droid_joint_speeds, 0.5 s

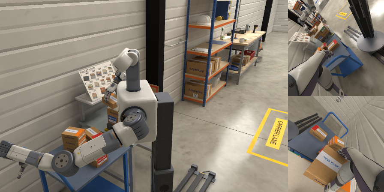R joints -49 55 75 60 98 -97 -103, 147 -749 339, 8 -10 -99, 76 65 0, 96, tips 16 -16 121, 21 109 121, 4 108 124, -13 107 122, -28 102 104. L joints 67 11 -57 48 -89 97 74, 607 57 329, 10 -8 -99, 72 70 2, 96, tips 15 28 114, 21 -121 114, 4 -122 115, -13 -122 112, -28 -118 91. Torso joints 838. Base. Camera 185 1130 1202, -15 -90 -41, -99 17 -1

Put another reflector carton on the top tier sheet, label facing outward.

[-0.02, 0.12, 0.04, -0.31, -0.02, -0.12, -0.28, 0.01, 0.000, 0.000, 0.000, 0.000, 0.000, 0.000, 0.000, 0.000, 0.000, 0.000, 0.000, 0.000, 0.000, 0.000, 0.000, 0.00, 0.00, 0.00, 0.01, 0.00, 0.00, 0.00, 0.00, 0.000, 0.000, 0.000, 0.000, 0.000, 0.000, 0.000, 0.000, 0.000, 0.000, 0.000, 0.000, 0.000, 0.000, 0.000, 0.000, 0.000, 0.000, 0.000]
